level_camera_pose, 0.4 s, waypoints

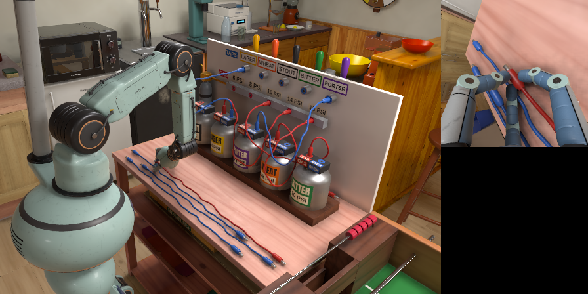R -241 829 1380, -50 64 59, 42 77 -48, 15, tips 0 -16 144, 15 6 144, -14 3 143. Base. Camera 844, 1 47 88, 100 -3 0
R440707595450564559542577452015t500500500i500500500m500500500 B500500500

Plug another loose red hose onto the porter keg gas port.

R440708595451564559542577452028t500498503i505506504m494509505
